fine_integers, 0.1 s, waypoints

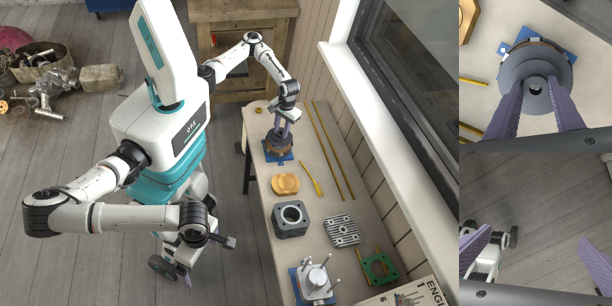R 382 -335 305, 0 0 -100, 0 -100 0, 128. L 353 374 129, 0 0 -100, -96 28 0, 38. Base. Camera 593 -576 1188, -29 55 -79, 88 47 1
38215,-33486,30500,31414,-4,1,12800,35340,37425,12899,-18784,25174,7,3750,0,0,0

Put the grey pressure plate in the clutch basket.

38179,-33419,30528,31416,-4,2,12800,35345,37479,11145,-18737,25102,21,50,10,-23,-5
